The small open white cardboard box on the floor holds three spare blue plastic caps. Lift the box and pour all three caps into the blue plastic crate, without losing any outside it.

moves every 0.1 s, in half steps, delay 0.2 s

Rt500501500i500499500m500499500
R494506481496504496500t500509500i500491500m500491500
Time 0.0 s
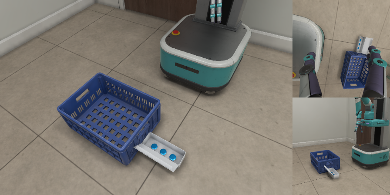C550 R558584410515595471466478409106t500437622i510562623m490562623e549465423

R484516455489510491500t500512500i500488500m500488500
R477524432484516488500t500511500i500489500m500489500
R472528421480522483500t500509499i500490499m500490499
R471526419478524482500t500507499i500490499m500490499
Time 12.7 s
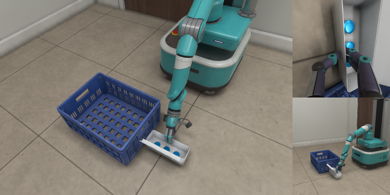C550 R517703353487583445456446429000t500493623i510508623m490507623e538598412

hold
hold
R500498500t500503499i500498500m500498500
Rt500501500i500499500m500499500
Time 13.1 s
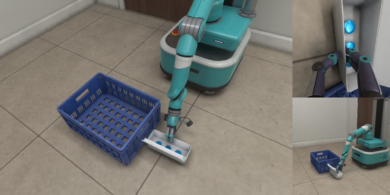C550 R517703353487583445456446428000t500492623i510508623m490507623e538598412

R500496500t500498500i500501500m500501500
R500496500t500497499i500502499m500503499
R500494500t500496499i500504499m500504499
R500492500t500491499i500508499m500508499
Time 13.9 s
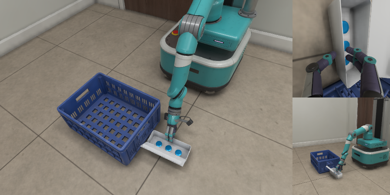C550 R517700353488583446456447428030t500477622i510522623m490521623e537594411

R500456500496510493500
R500460500492520485500
R503464500491526481500
R504464499490530480500
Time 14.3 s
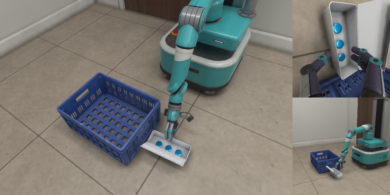C550 R517690353488582444446447435042t500471622i510528623m490527623e536585410

R506466497490530480500
R507468496490528480500
R509468495490528480500
R509470495491530481500
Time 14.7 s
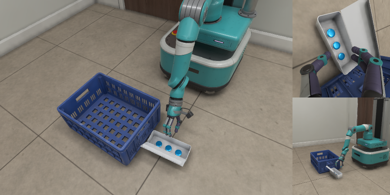C550 R518684353488580441428452450042t500471622i510528623m490527623e537579410

R510472493491530481500
R513474494490528480500
R515476492488528481500
R515476492488530481500
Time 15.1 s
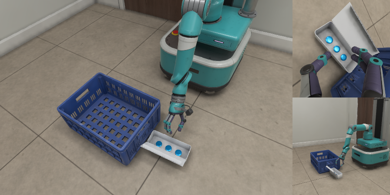C550 R521678351486577438414460469042t500471622i510528623m490527623e539573409

R516478491491530481500
R519478491491528481500
R520482490490528480500
R522482488490528480500
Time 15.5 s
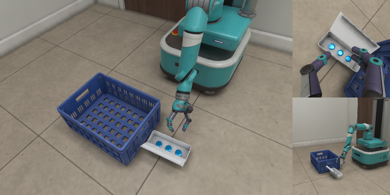C550 R524673349483575436404473494042t500471622i510528623m490527623e542569408

R523484487490530480500
R525486486490530480500
R525488486491528481500
R525490486490528482500
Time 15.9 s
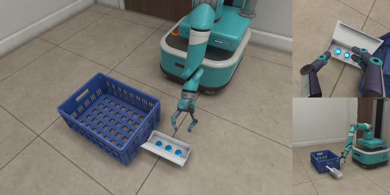C550 R529670347480572434402488516042t500471622i510528623m490527623e547567407

R525492486491526484500
R523494487492522485500
R522494488494518487500
R516496491493516490500
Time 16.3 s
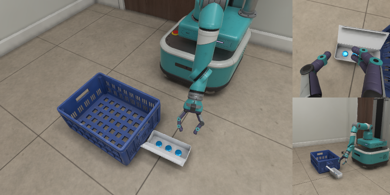C550 R534668344477571434406500533042t500471622i510528623m490528623e552567405

R510498493496510493500
hold
hold
hold
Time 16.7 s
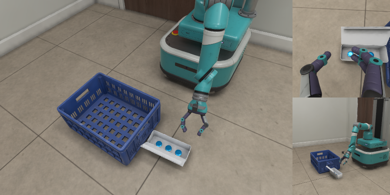C550 R536668343476571433408505539042t500471622i510528623m490528623e555567405

R501532489t500505500i500495500m500496500
R501568477500502500500
R499592472500504500500t500505500m500496500
R496596469499506501500t500505500i500495500m500496500
R495592470t500505500i500495500m500496500
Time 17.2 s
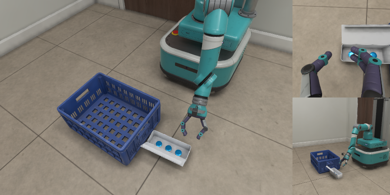C550 R536677340475571434408505540036t500475622i510524623m490525623e555579403

R493580474500502500500m500496500
R493562480t500503499
R494548484t500501500
R494536487t500503500i500498500m500499500
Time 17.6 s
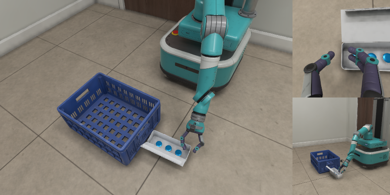C550 R535696333473571434409505542026t500480622i510519623m490520623e556601406

R495526491t500500501i500500501
R499514496i500501500
Rt500499500i500501500
hold
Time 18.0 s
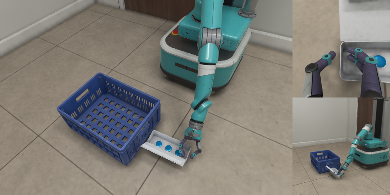C550 R534701332473571434409505542024t500481622i510519623m490519623e557611410

hold
Rt500505500i500496500m500497500
Ri500495500m500496500
Rt500505500i500495500
Rt500505500i500495500m500496500
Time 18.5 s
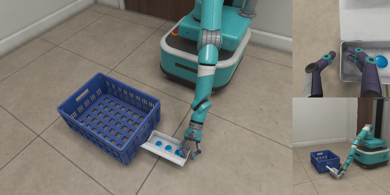C550 R534701332473570434409505542019t500484622i510517623m490517623e557611410

Rt500505500i500495500m500496500
Rt500505500i500495500m500496500
Rt500505500i500495500m500496500
Rt500505500i500495500m500496500
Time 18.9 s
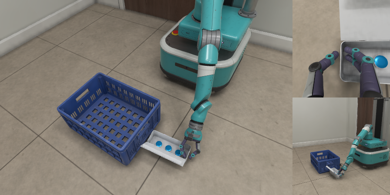C550 R534701332473570434409505542008t500490622i510511623m490513623e557611410

Rt500505500i500495500m500496500
Rt500504500i500494500m500496500
Rt500500499i500499499m500496500
Rt500500499m500496500
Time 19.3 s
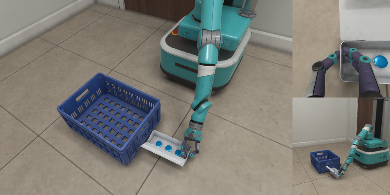C550 R534701332473570434409505542001t500493623i510508624m490509623e557611410

Rt500503499i500497499m500500499
Rt500509497i500493498m500497499
Rt500514494i500489496m500493497
Rt500516491i500486494m500490495
Rt500515492m500489495
